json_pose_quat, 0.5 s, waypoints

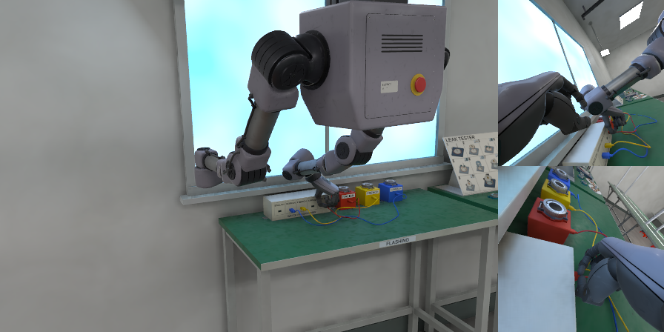R 522 -306 29, 8 -1 -100, -59 -81 -5, 0, tips 14 39 108, 21 52 110, 5 44 69, -11 41 61, -27 39 55. L 548 -42 201, -13 -82 -55, -20 57 -80, 9, tips 15 -29 125, 22 -63 125, 5 -43 74, -11 -40 66, -27 -37 59. Base. Camera -751 758 555, 85 -48 -21, -50 -87 -4
{"right": {"position": [0.522, -0.306, 0.029], "rotation": [0.010, -0.949, 0.312, -0.041], "gripper": 0.000, "thumb": [0.014, 0.039, 0.108], "index": [0.021, 0.052, 0.110], "middle": [0.005, 0.044, 0.069], "ring": [-0.011, 0.041, 0.061], "little": [-0.027, 0.039, 0.055]}, "left": {"position": [0.548, -0.042, 0.201], "rotation": [0.105, 0.058, -0.879, 0.462], "gripper": 0.009, "thumb": [0.015, -0.029, 0.125], "index": [0.022, -0.063, 0.125], "middle": [0.005, -0.043, 0.074], "ring": [-0.011, -0.040, 0.066], "little": [-0.027, -0.037, 0.059]}, "base": [0.000, 0.000, 0.000]}

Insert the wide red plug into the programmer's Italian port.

{"right": {"position": [0.519, -0.305, 0.029], "rotation": [0.008, -0.950, 0.308, -0.045], "thumb": [0.016, 0.044, 0.106], "index": [0.021, 0.047, 0.107], "middle": [0.005, 0.044, 0.068], "ring": [-0.012, 0.041, 0.061], "little": [-0.027, 0.038, 0.055]}, "left": {"position": [0.547, -0.042, 0.201], "gripper": 0.010, "thumb": [0.015, -0.030, 0.124], "index": [0.022, -0.064, 0.126], "middle": [0.005, -0.043, 0.073]}}
